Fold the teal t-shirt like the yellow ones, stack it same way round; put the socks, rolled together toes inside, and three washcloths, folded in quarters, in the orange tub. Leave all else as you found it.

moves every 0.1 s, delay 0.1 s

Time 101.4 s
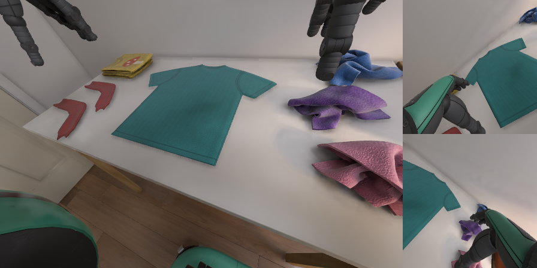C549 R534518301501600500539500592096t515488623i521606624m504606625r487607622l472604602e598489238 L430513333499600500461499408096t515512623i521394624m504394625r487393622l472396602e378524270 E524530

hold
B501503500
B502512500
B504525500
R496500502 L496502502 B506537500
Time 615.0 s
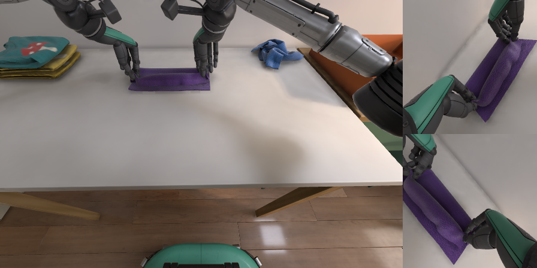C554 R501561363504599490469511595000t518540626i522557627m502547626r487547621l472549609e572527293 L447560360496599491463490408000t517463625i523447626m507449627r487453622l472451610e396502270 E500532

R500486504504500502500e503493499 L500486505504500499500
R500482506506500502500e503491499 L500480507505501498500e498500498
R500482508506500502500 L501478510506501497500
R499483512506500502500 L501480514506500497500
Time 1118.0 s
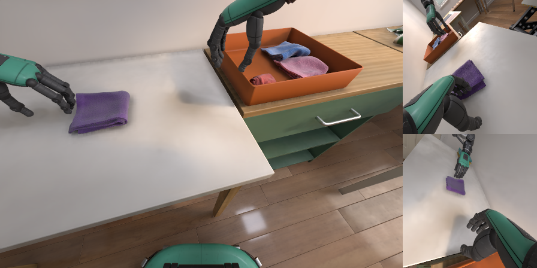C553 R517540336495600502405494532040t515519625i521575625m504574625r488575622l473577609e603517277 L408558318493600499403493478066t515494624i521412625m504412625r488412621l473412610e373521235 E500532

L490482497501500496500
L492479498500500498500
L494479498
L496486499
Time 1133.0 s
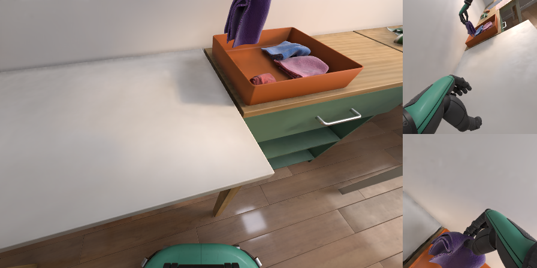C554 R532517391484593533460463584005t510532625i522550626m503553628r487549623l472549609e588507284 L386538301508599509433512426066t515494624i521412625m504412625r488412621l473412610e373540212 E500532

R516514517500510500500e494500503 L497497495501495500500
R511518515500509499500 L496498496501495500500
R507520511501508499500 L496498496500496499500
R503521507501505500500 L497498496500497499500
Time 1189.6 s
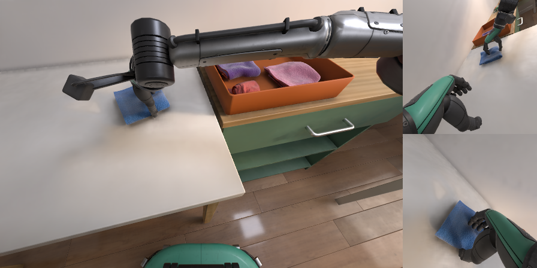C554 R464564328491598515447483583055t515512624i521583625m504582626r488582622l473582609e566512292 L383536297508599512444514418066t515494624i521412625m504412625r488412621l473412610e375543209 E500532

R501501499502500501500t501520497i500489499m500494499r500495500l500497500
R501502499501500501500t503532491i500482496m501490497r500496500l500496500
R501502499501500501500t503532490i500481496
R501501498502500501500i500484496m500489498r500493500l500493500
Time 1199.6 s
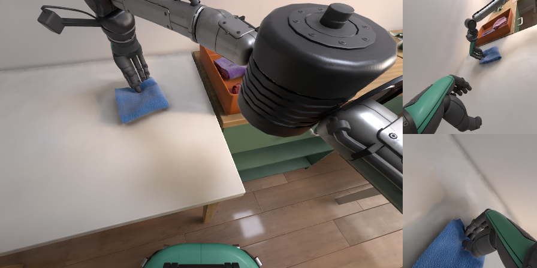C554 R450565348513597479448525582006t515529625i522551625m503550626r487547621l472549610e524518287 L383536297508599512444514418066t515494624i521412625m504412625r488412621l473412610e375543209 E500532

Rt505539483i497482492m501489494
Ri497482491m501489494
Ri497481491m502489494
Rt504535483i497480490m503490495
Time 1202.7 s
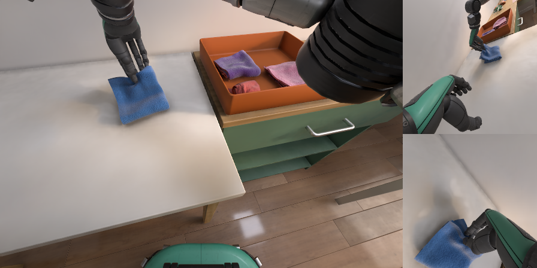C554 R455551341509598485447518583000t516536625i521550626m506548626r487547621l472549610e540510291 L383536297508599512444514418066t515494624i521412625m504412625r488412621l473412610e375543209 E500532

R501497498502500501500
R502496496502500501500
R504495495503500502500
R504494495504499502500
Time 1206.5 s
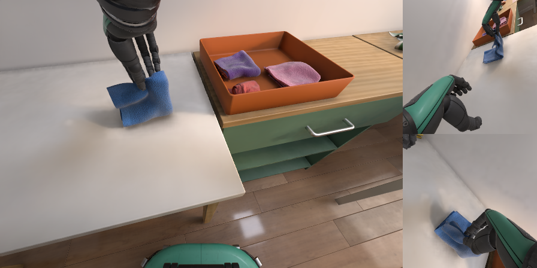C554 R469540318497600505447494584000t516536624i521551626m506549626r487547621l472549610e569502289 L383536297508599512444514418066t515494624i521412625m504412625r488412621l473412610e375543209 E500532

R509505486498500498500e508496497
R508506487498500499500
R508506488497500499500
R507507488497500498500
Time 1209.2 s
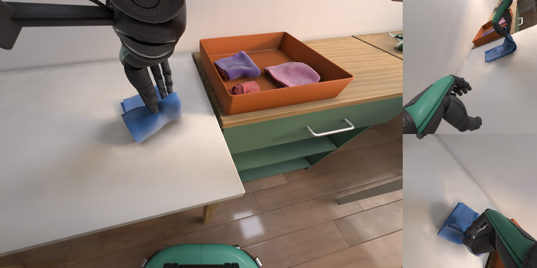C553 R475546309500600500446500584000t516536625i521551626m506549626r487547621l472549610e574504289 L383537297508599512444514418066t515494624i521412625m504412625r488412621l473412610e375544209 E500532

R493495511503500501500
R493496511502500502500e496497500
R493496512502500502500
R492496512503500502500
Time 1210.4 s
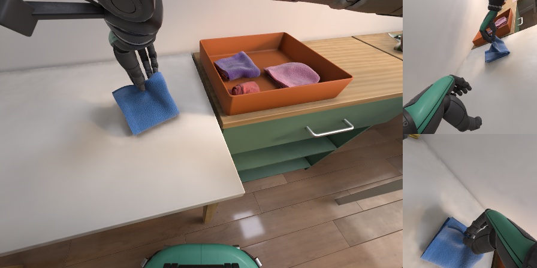C553 R464546326493599511447487584000t516536624i521551626m506549626r487547621l472549610e566506291 L383537297508599512444514418066t515494624i521412625m504412625r488412621l473412610e375544209 E500532

R494506509502500501500
R495506508502500501500
R495507507502500501500
R496507507
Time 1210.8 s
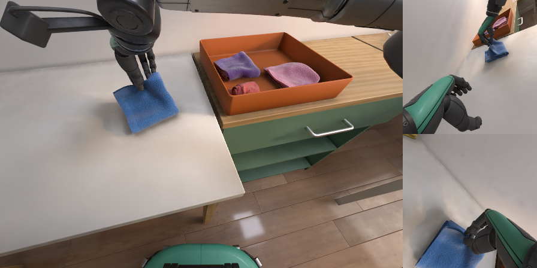C553 R462549330492599513447484583000t516536624i521551626m506549626r487547621l472549610e564508292 L383537297508599512444514418066t515494624i521412625m504412625r488412621l473412610e375544209 E500532

R496506506501500501500
R497506505501500501500e496501501
R497506504501500501500e499499500
Re499500500
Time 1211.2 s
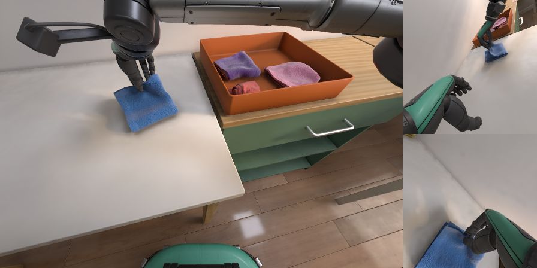C553 R460551332491599514447483583000t516536624i521551626m506549626r487547621l472549610e563509292 L383537297508599512444514418066t515494624i521412625m504412625r488412621l473412610e375544209 E500532

R500500501
hold
hold
R500499500
hold
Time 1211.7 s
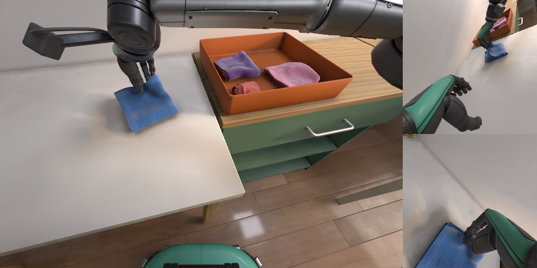C553 R460552333490598515447482583000t516536624i521551626m506549626r487547621l472549610e563509292 L383537297508599512444514418066t515494624i521412625m504412625r488412621l473412610e375544209 E500532

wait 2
R499501501499500499500
R498503502498500498500
R497505503497500498500
R497505503497500498500
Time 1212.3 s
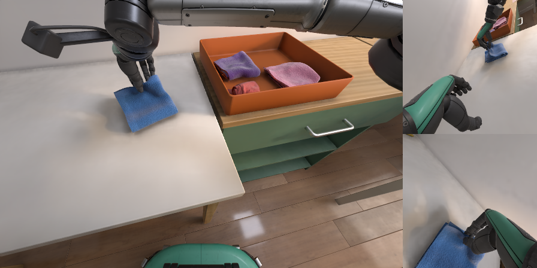C553 R459553333491599513447484583000t516536624i521551626m506549626r487547621l472549610e561509292 L383537297508599512444514418066t515494624i521412625m504412625r488412621l473412610e375544209 E500532

R497506503497500498500
R496506504497500497500
R496507505496500497500
R496506504495500497500
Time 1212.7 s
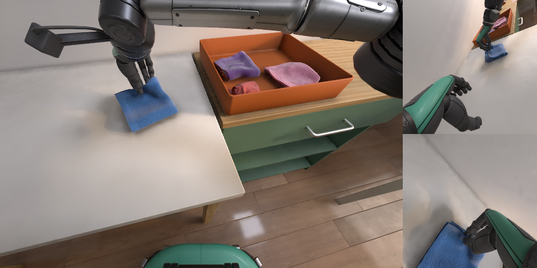C553 R458555335495600508446490584000t516536624i521551626m506549626r487547621l472549610e558511293 L383537297508599512444514418066t515494624i521412625m504412625r488412621l473412610e375544209 E500532

R497506504495500497500
R497505504495500497500
R498505503496500497500
R498504502496500498500
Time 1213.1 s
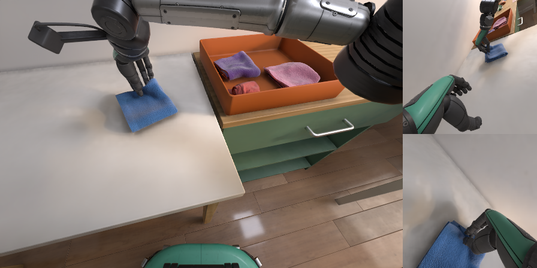C553 R457558337500600501446499584000t516536624i521551626m506549626r487547621l472549610e553512293 L383537297508599512444514418066t515494624i521412625m504412625r488412621l473412610e375544209 E500532

R499502501
hold
hold
hold
hold
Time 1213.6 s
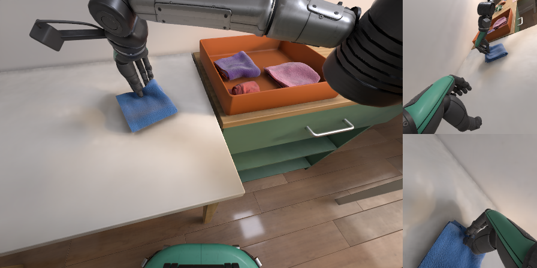C553 R456559337502600497446503584000t516536624i521551626m506548626r487547621l472549610e551513293 L383537297508599512444514418066t515494624i521412625m504412625r488412621l473412610e375544209 E500532

hold
R498502501497500497500
R497504503494500495500
R496504502493500495500
R497504502494500496500
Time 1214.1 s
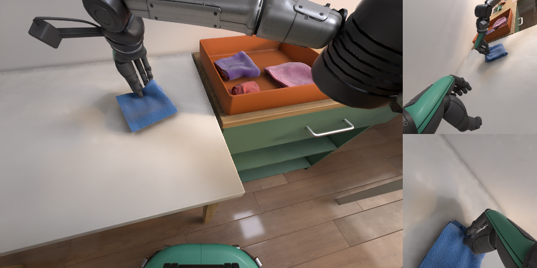C553 R456561338506599492446511584000t516536625i521551626m506548626r487547621l472549610e547513293 L383537297508599512444514418066t515494624i521412625m504412625r488412621l473412610e375544209 E500532

R498502501496500498500
R499501501497500499500
hold
hold
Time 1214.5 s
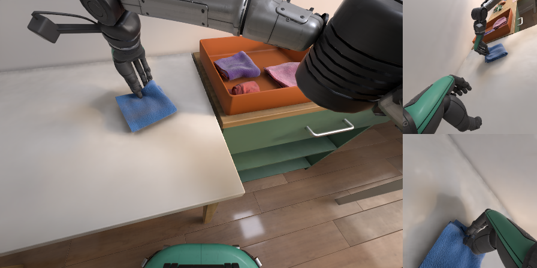C553 R455562338510598486447517583000t516536625i521550626m506548626r487547621l472549610e542514293 L383537297508599512444514418066t515494624i521412625m504412625r488412621l473412610e375544209 E500532

hold
R500499500502501501500t503532485i498482492m499492495r500502501l499502500
R499499501503501502500t501513494i500499498m499507499r500508501l497511501
R499499502504500503500t499490500i500519501m499523501r498525501l498522501
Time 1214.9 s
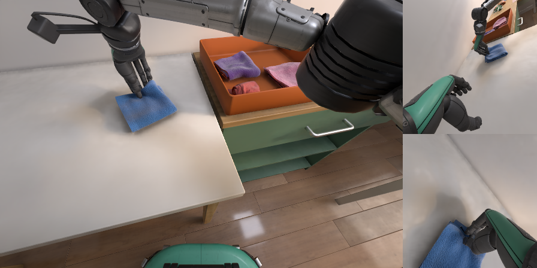C553 R455562338509599486447516583000t516536625i521550626m505548626r487547621l472550610e543514293 L383537297508599512444514418066t515494624i521412625m504412625r488412621l473412610e375544209 E500532

R499499502504500503500t499480500i500523500m500524501r499526500l500523500
R499499502504500502500t499476501i499521499m500517499r501520500e505496500
R499498502504500502500t500485500i499513498m500510498r502509499l501508499
R499498502504500503500t500496500i499505499m500505499l502505499
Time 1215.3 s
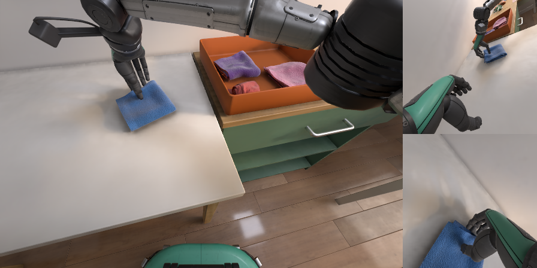C554 R454561339505600493447509584040t515518624i521573626m504572626r487575622l471574610e545514293 L383537297508599512444514418066t515494624i521412625m504412625r488412621l473412610e375543209 E500532

R499498501504500503500
R499498501504500502500
R499497501504500502500t500501500l500501500
R500496500504500503500
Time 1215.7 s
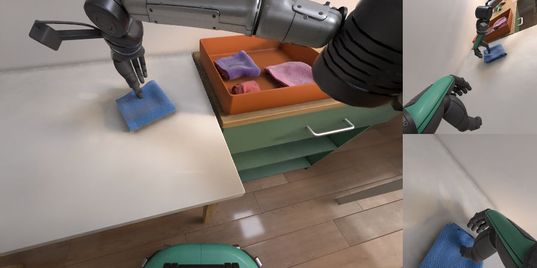C554 R453560340502600498446502584045t515517624i521577625m504576625r488576622l473578609e547513293 L383536297508599512444514418066t515494624i521412625m504412625r488412621l473412610e375543209 E500532

R501494499504500503500
R502490498504500502500
R504488497504500502500
R505486495504500503500
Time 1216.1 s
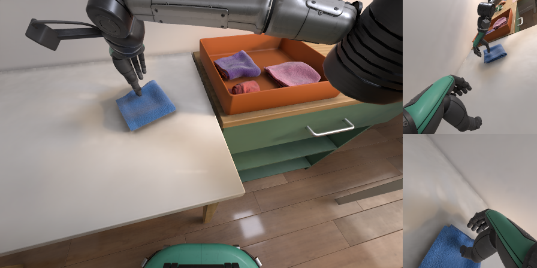C554 R454557340497600505446495584044t515517624i521577625m504576625r488576622l473579609e550512293 L383536297508599512444514418066t515494624i521412625m504412625r488412621l473412610e375543209 E500532

R506484492504500503500
R507484490504500502500
R508486489503500502500
R505492493
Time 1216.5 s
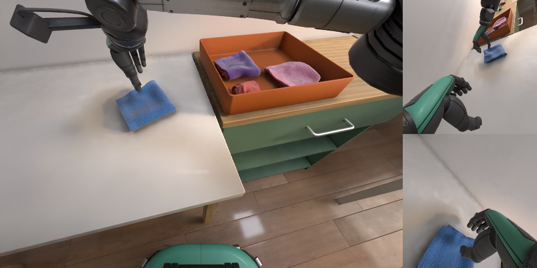C554 R456551337494599511447487584044t515517624i521577625m504576625r488576622l473579609e556509293 L383536297508599512444514418066t515494624i521412625m504412625r488412621l473412610e375543209 E500532

R502497498
R500500500500500500500e500496499
hold
hold
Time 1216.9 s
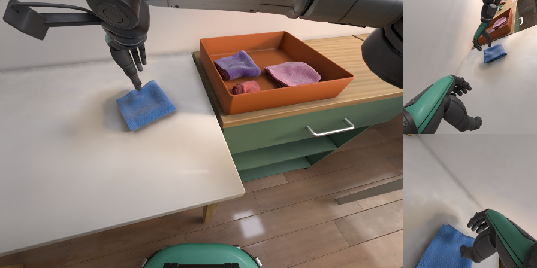C554 R457549336493599512447486584044t515517624i521577625m504576625r488576622l473579609e558507292 L383537297508599512444514418066t515494624i521412625m504412625r488412621l473412610e375543209 E500532

R503500496t500501500i500499500m500499500r500499500l500499500
R506500492t500505500
R508500489501499500500t500501500
R508500489
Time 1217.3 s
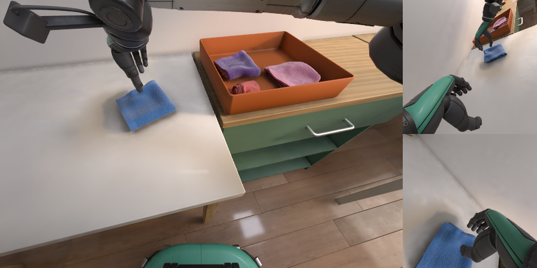C554 R459549333493599512447486584041t515519624i521576625m504576625r488576622l473578609e560507292 L383536297508599512444514418066t515494624i521412625m504412625r488412621l473412610e375543209 E500532

R509501488
R509501487500499501500
R509502487
R509503488501499500500
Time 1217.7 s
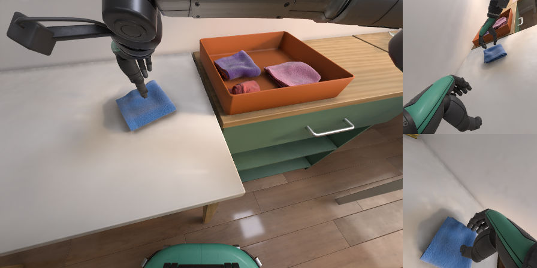C554 R462550328491599513446484583042t515518624i521576625m504575625r488576622l473578609e565507291 L383536297508599512444514418066t515494624i521412625m504412625r488412621l473412610e375543209 E500532

R508503488501499500500
R508504489
R507505490500499501500
R506506491501499501500
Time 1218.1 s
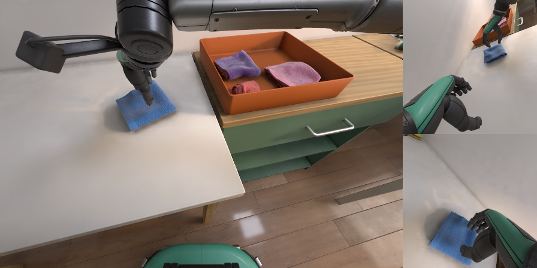C554 R466552323491599514445483582042t515518624i521576625m504575625r488576622l473578609e569507291 L383536297508599512444514418066t515494624i521412625m504412625r488412621l473412610e375543209 E500532

R506508492502499501500
R505511493502499501500e507503499
R504513495502500501500e507502499
R503514496502500502500
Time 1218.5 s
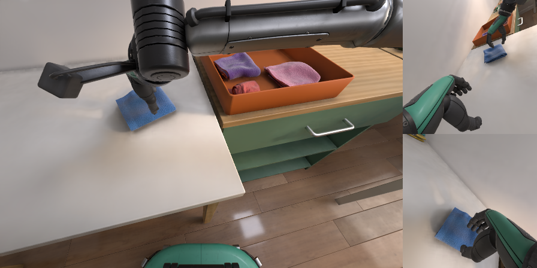C554 R468556320489598517444480581042t515518624i521576625m504575625r488576622l473578609e573509290 L383537297508599512444514418066t515494624i521412625m504412625r488412621l473412610e375543209 E500532

R502514497502500501500
R501512499
R500510499501500500500
R500508499
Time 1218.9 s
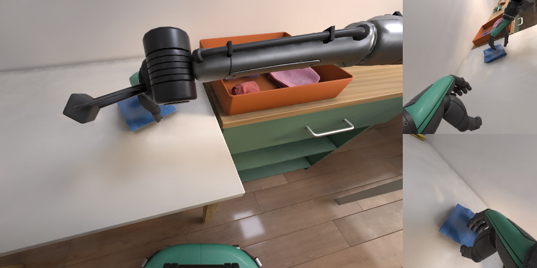C553 R469561320487597519445477580042t515518624i521576625m504575625r488576622l473578609e574512291 L383537297508599512444514418066t515494624i521412625m504412625r488412621l473412610e375544209 E500532

R501504500
hold
R500500500
hold
R500500500
R500501500
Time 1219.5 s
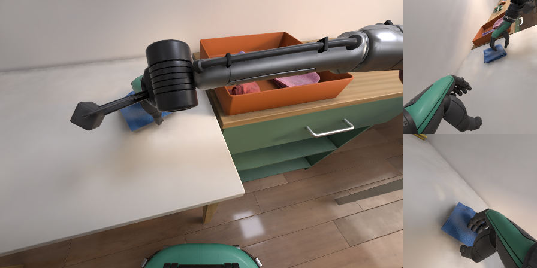C553 R469563319487597519445477580042t515518624i521576625m504575625r488576622l473578609e574513291 L383537297508599512444514418066t515494624i521412625m504412625r488412621l473412610e375544209 E500532

R500502500
R500502500
R500502500
R500502501
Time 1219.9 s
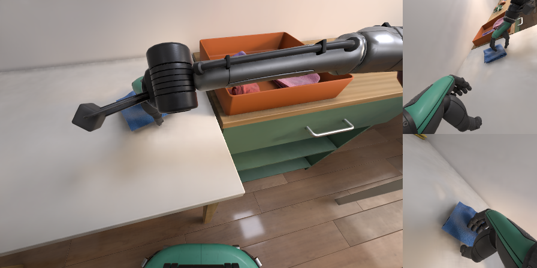C553 R469564320487597519445477580042t515518624i521576625m504575625r488576622l473578609e574514291 L383537297508599512444514418066t515494624i521412625m504412625r488412621l473412610e375544209 E500532

R499503501i501500501
hold
R500503500
hold
hold
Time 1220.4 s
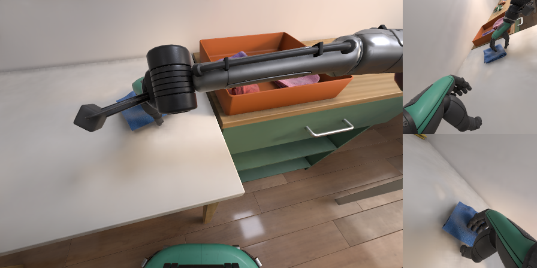C553 R469564320487597519445477580042t515518624i521575626m504575625r488576622l473578609e574514291 L383537297508599512444514418066t515494624i521412625m504412625r488412621l473412610e375544209 E500532

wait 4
Ri500500499
hold
hold
R500501500501500501500t500504500i500496500m500496500r500496500l500496500
R500502500501500502500m500495500r500495500l500495500
R500503500502500502500t500504500m500495500r500495500l500495500
R501502499503500502500t500504500i500496500m500495500r500495500l500495500
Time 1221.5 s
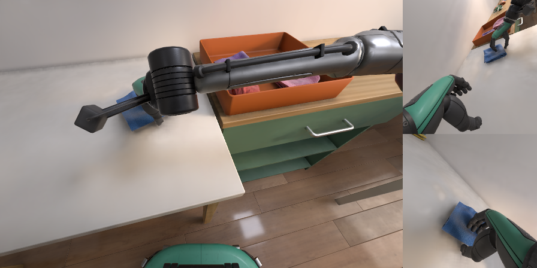C553 R469564320486597520445475580037t515520624i521573625m504573625r488573622l473575609e575514291 L383537297508599512444514418066t515494624i521412625m504412625r488412621l473412610e375544209 E500532

R501503499503500502500i500496500m500495500r500495500l500495500
R501503499503500502500t500504500i500496500m500495500r500495500l500495500
R501503499503500502500t500503500i500496500m500495500r500495500l500495500
R501503499503500503500t500504500i500496500m500494499r500495500l500495500
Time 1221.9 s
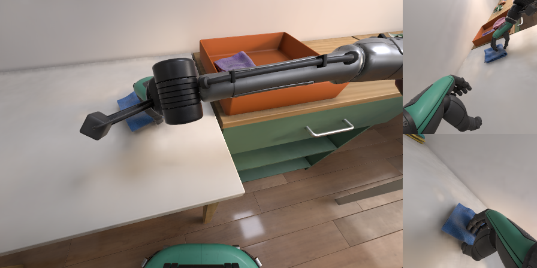C553 R469564320483595524446470579030t515524624i521569625m504568626r488567622l473569609e576516291 L383537297508599512444514418066t515494624i521412625m504412625r488412621l473412610e375544209 E500532

R501503499504500503500i500496500m500494499r500495500l500495500
R501503499505500503500t500503500i500495500m500494499r500495500l500495500
R501503499505500503500t500503500i500495500m500495500r500494500l500495500
R501504499505500504500t500503500i500495500m500495500r500494500l500495500
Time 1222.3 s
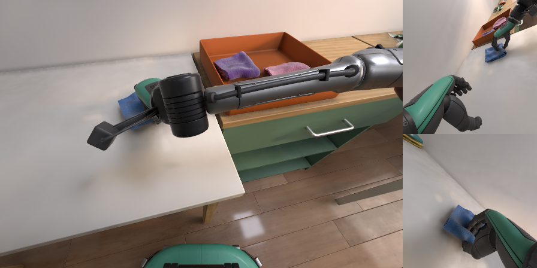C553 R469564319479593529447464577022t515528624i521566625m504564625r488562622l473564609e577518291 L383537297508599512444514418066t515494624i521412625m504412625r488412621l473412610e375544209 E500532

R501504499506500504500t500503501i500494500m500495500r500494500l500495500
R501504499506500504500t500503501i500494500m500494500r500494499l500495500
R500504500504500503500t500504500i500493499m500494499r500493499l500495500
R500505500502500501500t500501500i500492499m500493499r500493499l500495500
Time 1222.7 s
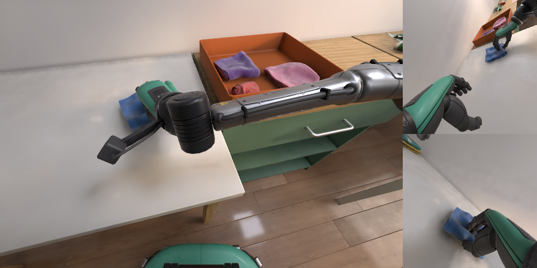C553 R469564319473589538450454573014t515530625i521561626m504559626r488555622l472557609e579521291 L383537297508599512444514418066t515494624i521412625m504412625r488412621l473412610e375544209 E500532

Ri500492499m500493499l500494500
Rm500493499r500494499
R500505500500500500500t500510498i499494498m500496498r500498499l500499500
R500505500t501524492i499487495m501493496r500498499
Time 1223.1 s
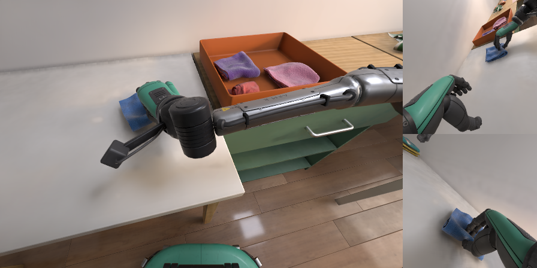C553 R469564319472587540450452572010t516530625i522557627m504556627r487551622l472550610e579522291 L383537297508599512444514418066t515494624i521412625m504412625r488412621l473412610e375544209 E500532

Rt503536485i498481491m501489494r501498499l500501500
Rt504537482i498479490m501488494
Rl500499500
Rt504535483
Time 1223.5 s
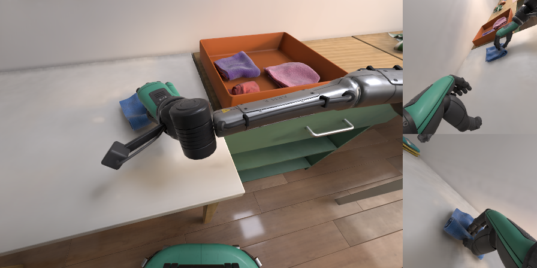C553 R469564319472587540450451572006t515534624i518556626m504555626r487550622l472551609e580522291 L383537297508599512444514418066t515494624i521412625m504412625r488412621l473412610e375544209 E500532

Rt503535483r500497499
Ri496479491m500488494l500499500
R500502500
R499499501
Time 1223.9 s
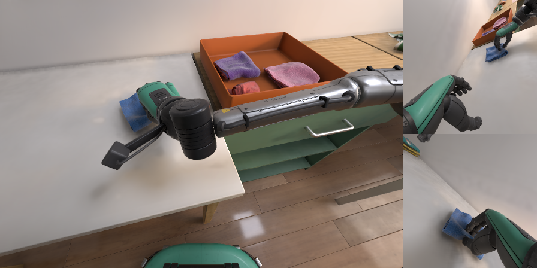C553 R469564319472587540451451572005t517535624i523555626m503554626r487550622l472549610e580522291 L383537297508599512444514418066t515494624i521412625m504412625r488412621l473412610e375544209 E500532

R498494503498500499500t503536483m502488495e497491500
R497489504497500499500i496479490
R497486505498500499500
R497483505498500498500t503537482i496478490m502488494
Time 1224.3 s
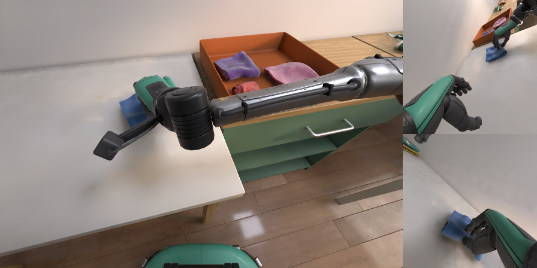C553 R468561320473589538450454573004t517535624i523555626m503553626r487549622l472549610e579519291 L383537297508599512444514418066t515494624i521412625m504412625r488412621l473412610e375544209 E500532

R497481506498500498500
R498480507497501498500
R498480508e496484498
R499479509498502499500e496485498
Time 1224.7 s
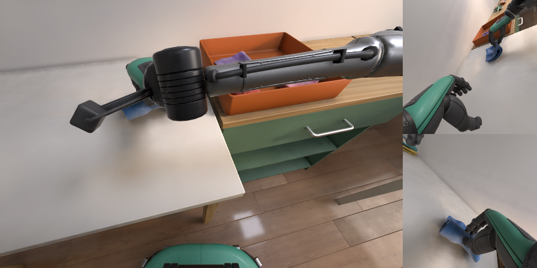C553 R467553323476591535449458575004t517535625i522555626m505553626r487548622l472549610e578514290 L383537297508599512444514418066t515494624i521412625m504412625r488412621l473412610e375544209 E500532

R500479509498502499500e497487498
R501479510497502499500
R501479511497502499500
R502480511498502498500
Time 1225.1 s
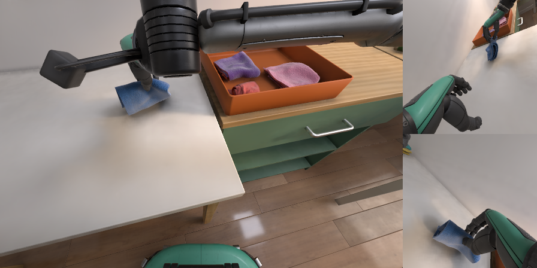C553 R467544328478592532451461578004t517535625i522554626m505553626r487548622l472549610e576509289 L383537297508599512444514418066t515494624i521412625m504412625r488412621l473412610e375544209 E500532

R503481510498503498500m500488494
R505482510
R507484510499503500500
R509485510499503500500
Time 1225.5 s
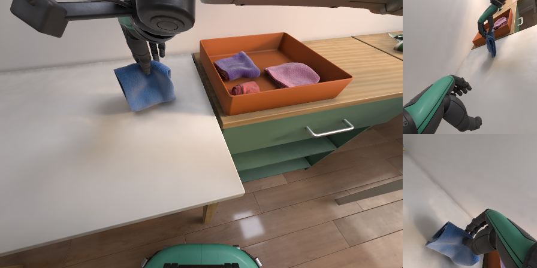C553 R469537332481593531453464580004t517534625i522554626m505553626r487548622l472549610e575505289 L383537297508599512444514418066t515494624i521412625m504412625r488412621l473412610e375544209 E500532

R510486510499502499500
R510488509499502499500e505492496
R510490508499502500500
R510491508499502500500
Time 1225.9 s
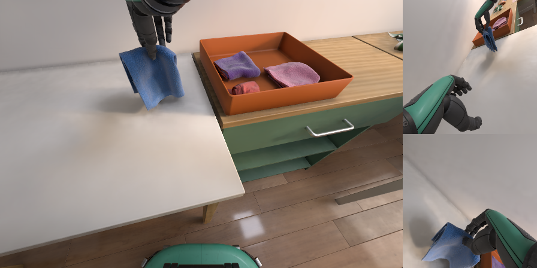C553 R473531336483594530455465582004t517534625i522554626m505553626r487548622l472549610e577502287 L383537297508599512444514418066t515494624i521412625m504412625r488412621l473412610e375543209 E500532

R509492507499502499500
R505495503
hold
hold
